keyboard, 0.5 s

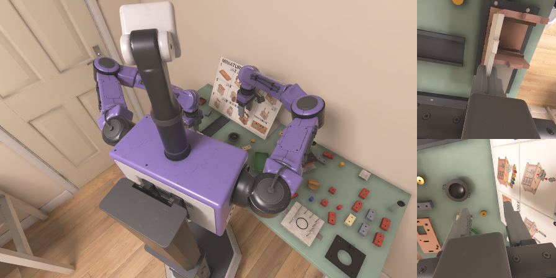R 147 725 756, 0 100 0, 69 0 72, 51. L -108 789 687, 4 100 -4, -70 0 -72, 5. Base. Camera 865, -4 78 63, 100 5 0

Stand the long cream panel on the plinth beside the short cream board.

L> d4 f4 s3 x5
